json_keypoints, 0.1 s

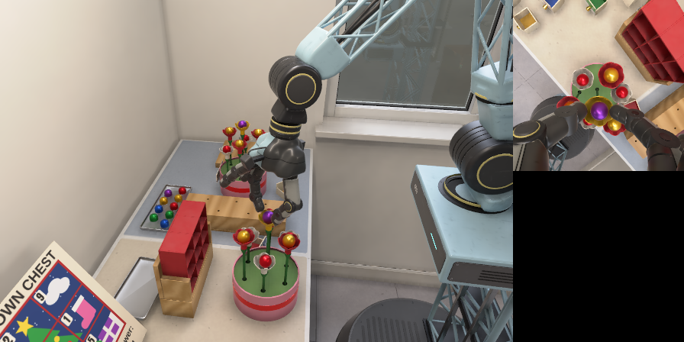R 544 192 279, 13 11 -99, 76 -65 3, 30, tips 0 -28 176, 30 121 160, 0 26 178, -30 121 160. Base. Camera 473 820 786, 13 -83 -54, -99 -16 0
{"arm": {"points": [528.4, 178.5, 396.8, 525.1, 208.1, 277.8, 563.3, 175.4, 279.3], "thumb": [0.0, -27.9, 175.6], "index": [30.3, 120.6, 160.1], "middle": [0.0, 25.7, 177.8], "ring": [-30.3, 120.6, 160.2]}, "base": [0.0, 0.0, 0.000]}

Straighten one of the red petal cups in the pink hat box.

{"arm": {"points": [528.4, 178.6, 397.7, 524.4, 208.8, 278.7, 564.2, 174.8, 280.2], "thumb": [0.0, -29.2, 175.6], "index": [30.3, 124.2, 157.2], "middle": [0.0, 27.2, 177.8], "ring": [-30.3, 123.9, 157.6]}, "base": [0.0, -0.1, 0.000]}
